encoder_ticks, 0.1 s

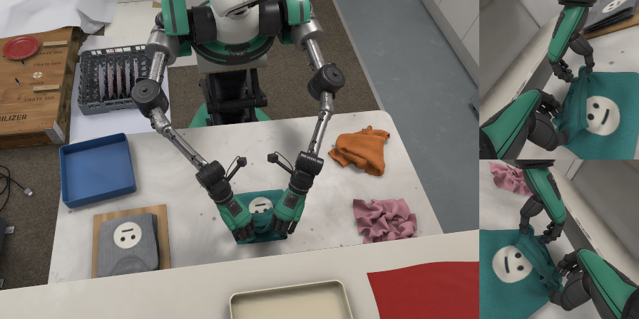R joints 99 24 -79 56 82 -54 -3, 746 -97 52, 0 0 -100, 83 56 0, 35, tips 15 22 124, 21 72 126, 4 72 125, -13 72 122, -28 74 110. L joints 95 11 -68 45 74 -58 -10, 748 26 49, 0 0 -100, -77 64 0, 35, tips 15 -22 124, 21 -72 125, 4 -72 125, -12 -72 121, -27 -74 109. Torso joints 120. Base. Camera 1155 -194 1093, -52 11 -85, 18 98 2
3171,2320,1146,2684,2977,1430,2010,35,15,22,124,21,72,126,4,72,125,-13,72,122,-28,74,110,3128,2173,1271,2564,2885,1386,1934,35,15,-22,124,21,-72,125,4,-72,125,-12,-72,121,-27,-74,109,120,0,0,2048

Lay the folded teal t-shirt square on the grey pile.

3170,2326,1146,2694,2972,1437,2015,36,15,21,124,21,72,125,4,72,125,-13,72,122,-28,74,110,3127,2177,1273,2572,2883,1390,1937,35,15,-22,124,21,-72,125,4,-72,125,-13,-73,121,-27,-74,109,120,0,0,2048
